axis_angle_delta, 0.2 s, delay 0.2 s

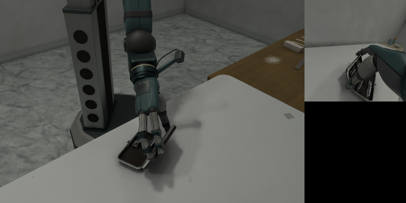R 284 -725 53, 45 -35 -82, -23 -94 27, 96, tips 5 -4 124, 21 110 122, 5 123 117. Camera 276 -1112 451, -5 79 -61, 100 8 3

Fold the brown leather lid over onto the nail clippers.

position: -0.4 -0.2 0.2; rotation: -0.28 -0.84 -0.46 6.1; gripper: 9.0; thumb: -0.1 0.4 0.1; index: 0.0 0.0 0.0; middle: 0.0 -0.4 0.1
